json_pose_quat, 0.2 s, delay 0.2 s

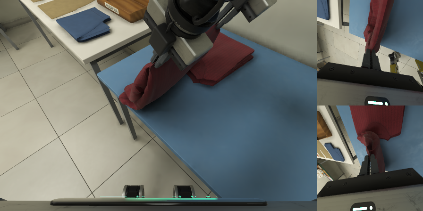R 545 -175 1051, 35 34 -87, -63 -60 -49, 4. L 377 3 1050, 35 34 -88, -64 -60 -48, 3. Base. Head 0 56. Camera 111 0 1263, 56 0 -83, 0 -100 0
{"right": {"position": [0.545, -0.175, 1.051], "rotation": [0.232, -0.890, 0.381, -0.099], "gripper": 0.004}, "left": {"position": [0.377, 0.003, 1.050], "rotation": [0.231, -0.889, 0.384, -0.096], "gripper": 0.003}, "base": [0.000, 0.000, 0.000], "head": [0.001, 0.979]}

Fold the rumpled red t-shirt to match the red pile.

{"right": {"position": [0.519, -0.200, 1.016], "rotation": [0.185, -0.901, 0.386, -0.077], "gripper": 0.000}, "left": {"position": [0.349, -0.023, 1.016], "rotation": [0.183, -0.900, 0.387, -0.078], "gripper": 0.000}}
